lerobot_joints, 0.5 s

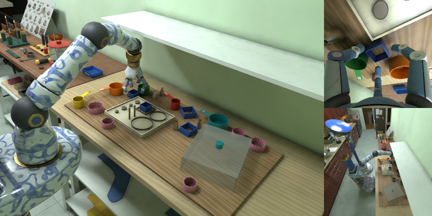R joints 5 46 26 77 -17 54 -102, 631 126 915, 10 10 -99, -55 83 3, 71, tips 0 -44 146, 38 21 146, -38 22 146. Torso joints 516. Base. Camera -218 -804 1585, 65 55 -52, 68 -73 6
{"j1.pos": 5.5, "j2.pos": 45.8, "j3.pos": 26.1, "j4.pos": 77.4, "j5.pos": -17.2, "j6.pos": 53.9, "j7.pos": -101.7, "grip.pos": 50, "thumb_x.pos": 0.0, "thumb_y.pos": -43.5, "thumb_z.pos": 146.3, "index_x.pos": 37.5, "index_y.pos": 21.4, "index_z.pos": 146.1, "middle_x.pos": -37.8, "middle_y.pos": 22.0, "middle_z.pos": 146.4, "t1.pos": 516.4, "forward.pos": 0.0, "left.pos": 0.0, "turn_left.pos": 0.0}

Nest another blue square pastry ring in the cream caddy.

{"j1.pos": 4.7, "j2.pos": 48.1, "j3.pos": 25.7, "j4.pos": 75.7, "j5.pos": -17.6, "j6.pos": 54.9, "j7.pos": -101.8, "grip.pos": 50, "thumb_x.pos": 0.0, "thumb_y.pos": -43.1, "thumb_z.pos": 146.4, "index_x.pos": 37.7, "index_y.pos": 21.6, "index_z.pos": 146.1, "middle_x.pos": -38.0, "middle_y.pos": 22.2, "middle_z.pos": 146.4, "t1.pos": 516.4, "forward.pos": 0.0, "left.pos": 0.0, "turn_left.pos": 0.0}
